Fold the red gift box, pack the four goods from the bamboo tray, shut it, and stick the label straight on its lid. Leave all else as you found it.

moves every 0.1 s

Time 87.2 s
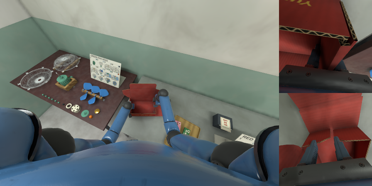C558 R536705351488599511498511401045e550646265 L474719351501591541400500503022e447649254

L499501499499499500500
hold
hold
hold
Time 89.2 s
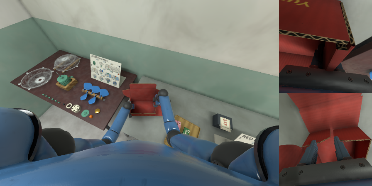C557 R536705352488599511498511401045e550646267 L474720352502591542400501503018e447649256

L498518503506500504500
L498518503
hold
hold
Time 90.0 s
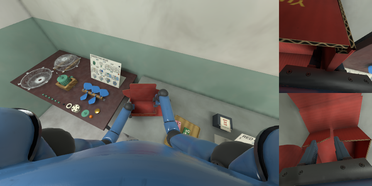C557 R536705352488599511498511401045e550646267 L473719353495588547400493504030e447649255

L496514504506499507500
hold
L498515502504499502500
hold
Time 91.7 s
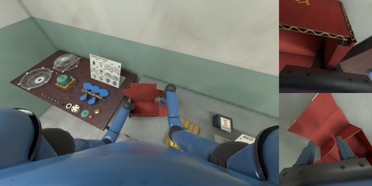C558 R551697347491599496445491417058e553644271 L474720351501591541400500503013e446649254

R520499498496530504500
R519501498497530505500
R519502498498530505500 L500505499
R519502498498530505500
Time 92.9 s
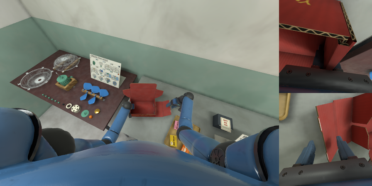C558 R571712345459591505409459502058e564643271 L474720350501591540400500502013e446649253

R469504501501500491492
R470495500500500488500
R478493501500500488460 L499505499
R488497501500500493460
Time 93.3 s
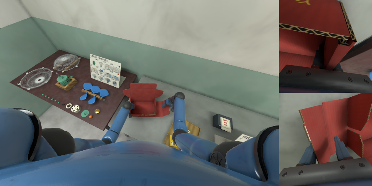C558 R561711346472596505404472502047e558645266 L474720351501591540400500502013e447649254

R497501501500500498460
hold
hold
hold
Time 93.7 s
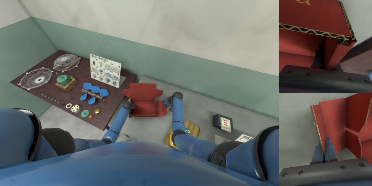C558 R559711346475597505403475502006e557645265 L474720351502591540400501503013e446649254

hold
hold
R497492499500500495500
R493483498500501491500
R489480498500500489500
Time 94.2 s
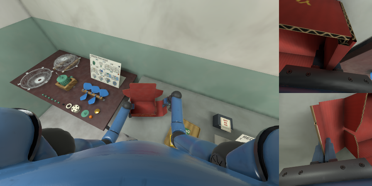C558 R557707345482598505402481503006e555646263 L474720351503591540400501503013e446649254

R487481499500500488500
R483483500500500488500
R480484501500499487500
R477485501500499486500
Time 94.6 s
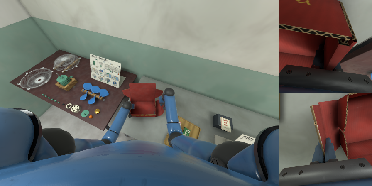C558 R551700345498600505400498503006e551646263 L474720351503591540400502503013e446649253

R474487501500499485500
R472491501500499484500
R472495501500499483500
R474498501500499484500
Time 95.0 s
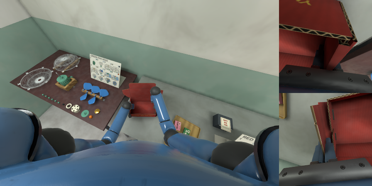C558 R538694345526596504404526503006e545645267 L474720350504591540400503503013e446649253

R478500501500499487540
R487500501500499493540
R493501501500499499540
R496501500500499502540
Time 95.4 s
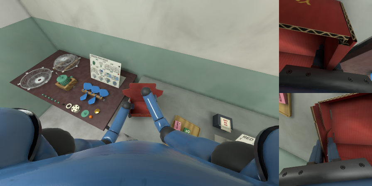C558 R533694346539592504408539503016e540643270 L474720350504591540400503503013e446649253

R500502500500500502527
R501502501500500501500
R502500501500500501500
R511494500500500507500
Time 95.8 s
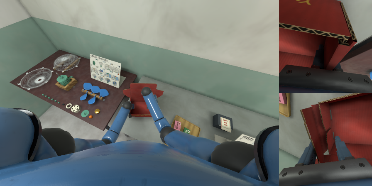C558 R533694346537593504407537503051e540643270 L474720351502592540400500503013e446649254

R521487500500500514500
R526484500501500517500
R527485499501500517520
R528490500500500516500
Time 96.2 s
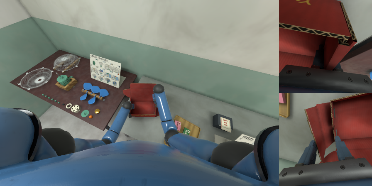C558 R541688346518598505402518503050e548645266 L474720351502592540400500503013e446649254

R529495500500500515500
R530497500500500514500
R531500500500500514500
R534506500500500514500
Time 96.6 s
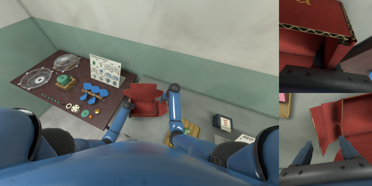C558 R556685345491599505400491503071e554646265 L474720351502592540400500503013e446649254

R537513499500500512500
R539516499500500512500
R536516500500500511500
R522510500500500507500
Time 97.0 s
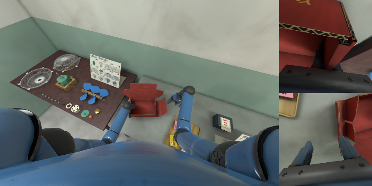C558 R571690345474597505403474502071e562644267 L474720351502592540400500503013e446649254

R507503500
R500501500
hold
hold
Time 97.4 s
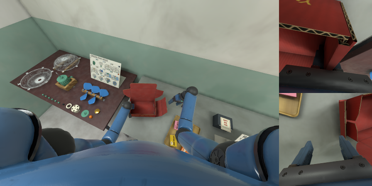C558 R575691345471595505404470502071e563644268 L474720351502592540400500503013e447649254

hold
R500501500
hold
hold
R498512497500501502500
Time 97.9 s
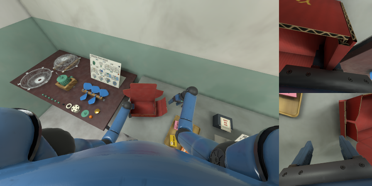C558 R575691344471595505405470502071e563644268 L474720351502592540400500503013e446649254

R496522495501502505500
R491528497501501506500
R486527501501501505500
R480513502502501505500
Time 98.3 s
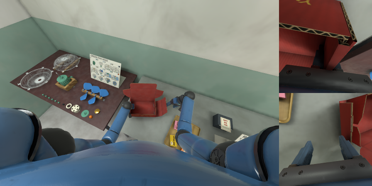C558 R570702343463592507407462504071e562645265 L474720351502592540400500503013e446649254

R474497501502501506500
R468490501501500507500
R462490501501500507500
R460494502501501507500
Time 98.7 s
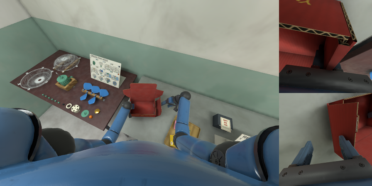C558 R555698344454588510412453504070e559646263 L474720351502592540400500503013e446649254

R460499502501501507500
R462504503501500504500
R464508502501500501488
R468511502502501497500
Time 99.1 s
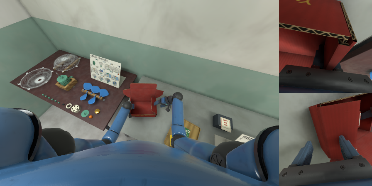C558 R540699344450586511414449504071e555647260 L474720351502592540400500503013e446649254

R473512501502501493480
R482514501502501486500
R490516500503501478500
R496518500502501473500
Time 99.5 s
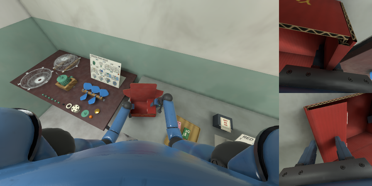C558 R532705345474595516404473504051e552648256 L474720351502592540400500503013e446649254

R499519501500500472500
R501522501499500479500
R503524501498500487500
R506525500497500494500
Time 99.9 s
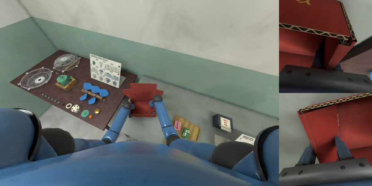C558 R532714345500599514400500504051e548647259 L474720351502592540400500503013e447649254

R508522500496500498500
R508518501
R506513503499500500460
R503508502500500500460
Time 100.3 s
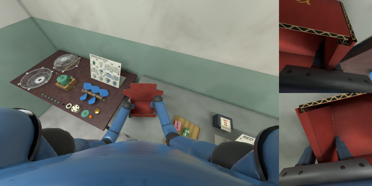C558 R535721345501599510400500504050e548646262 L474720351502592540400500503013e446649254

R501503502501500500460
R501502501500500500460
R504502500500500499468
hold
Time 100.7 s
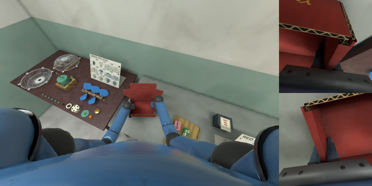C558 R536720346500599511400499504013e548646262 L473720351501592540400500503013e446649254

hold
R499502502505500499500
R500501503511500499500
R500499504515501499500
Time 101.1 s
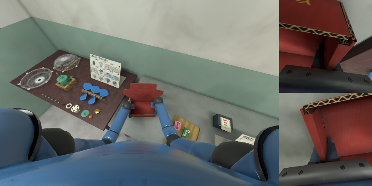C558 R536720346501598518400500504013e549647259 L474720350502592540400500503013e446649254

R499498505517501500500
R499497505518500500500
R498496505517500499500
R498497503512500499500
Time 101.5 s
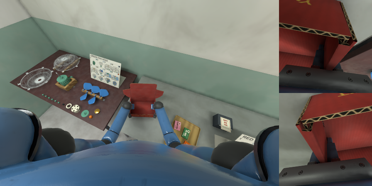C558 R536719347502593537400501504013e550648250 L474720351502591541400501504013e446649253

hold
hold
hold
R499505502504499500506
R499509502
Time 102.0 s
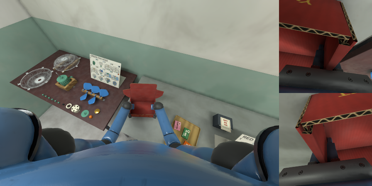C558 R536719347502593538400501504013e550648249 L474720350502591541400501504013e446649253

R500511502505500500500
R500515502505500500500
R500518502505500500506
R500519502505500500500
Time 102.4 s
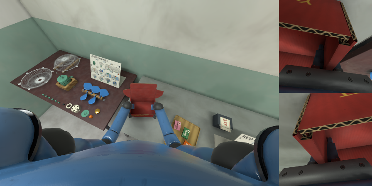C557 R536720349502591541400500504014e551649250 L474720351502592540400501503013e447649256

R500520502505500500500
R500520501505500500510
R501519501505500500504
R501519501504500499497
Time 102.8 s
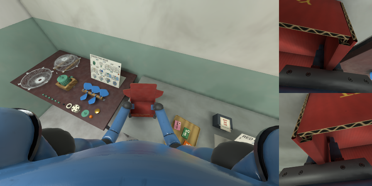C557 R536720350501590543400499503024e551649250 L474720351502592540400501503013e447649256

hold
hold
R501519501504501499500
hold
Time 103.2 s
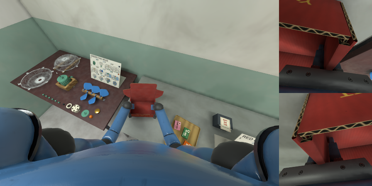C557 R536720350501590543400500503021e551649250 L474720352502592540400501503013e447649256

R502519501505501497497
R504518502506501495513
R504517502506501495500
R503516502506501495519
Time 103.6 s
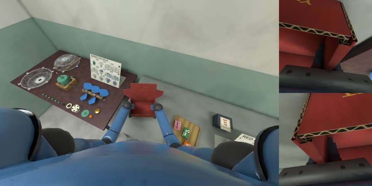C557 R537720350504589545400503503019e551649249 L474720351502592540400501503013e447649256

R504515502507501494500
R505514503507501492500
R504515502506501493500
hold
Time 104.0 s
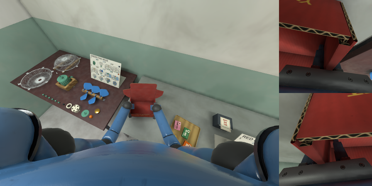C557 R538719351511587548401511503040e550649248 L474720351502592540400501503013e447649255

hold
R500508498502502502494 L501503500500500500519
R498500496500502506492 L502500499500501500500
R497492496497502506500 L502489499
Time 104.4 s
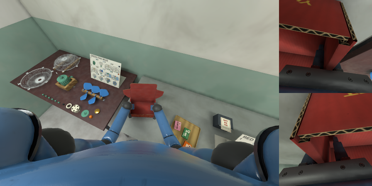C558 R537718348507589546400506503040e551649245 L474719350502592540400500504013e446649253

R497482495494501506510 L501477499500501500537
R497472492493500505500 L500470496498500500500
R499466492494500502500 L499467493496500500500
R499466493495500500500 L499466493496500500500
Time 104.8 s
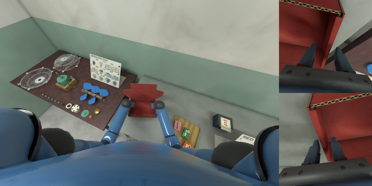C558 R536707346502592538400500504032e551649245 L474707349502593538400501505050e446649252

R499466494494500500538 L499467493494500501520
R499466490489500500500 L500467490489500501500
R499468487485500501500 L500468487485500501500
R500480490489500501500 L500480491489500500500
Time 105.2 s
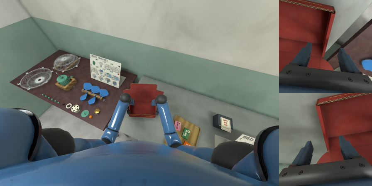C558 R536693342502596527400500504070e550648249 L474693344502596527400500505070e447648255

L500494497496500500500
L500501499
hold
hold
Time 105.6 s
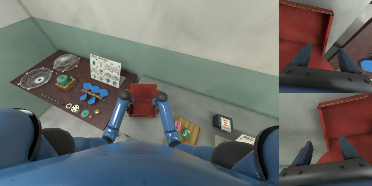C558 R536690340501598521400500504070e550648251 L474690343501598520400500505070e448648257

hold
L500502499
hold
hold
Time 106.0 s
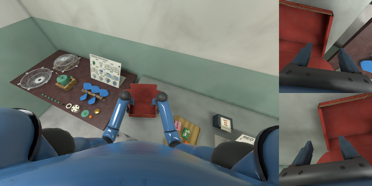C558 R536690340501598521400500504070e550648251 L474690342501598520400500505070e447648256

hold
B499500496
B496500484
B491500469
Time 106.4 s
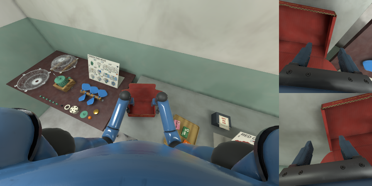C558 R536690340501598521400500504070e550648250 L474690342501598520400501505070e448648256

B487500455
B485500443
B483500436
B482500433
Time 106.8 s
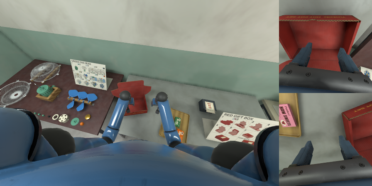C558 R536690340501598521400500504070e550648251 L474690343501598520400500505070e447648257

L499501500 B482500434
B484500440
B486500450
B490500463
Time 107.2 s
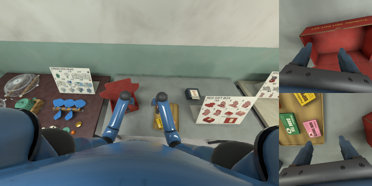C558 R536690340501598521400500504070e550648251 L474690343501598520400500505070e447648257

B495500479
hold
hold
hold
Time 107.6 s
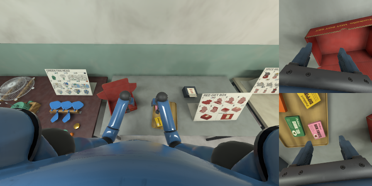C558 R536690340501598521400500504070e550648251 L474690342501598520400500505070e448648256

hold
hold
hold
hold
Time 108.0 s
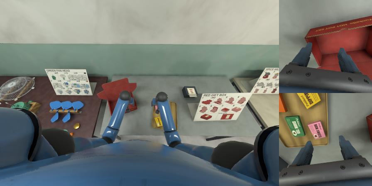C558 R536690340501598521400500504070e550648251 L474690343501598520400500505070e447648257

hold
hold
R511512508499499500500
R522521516498498500500
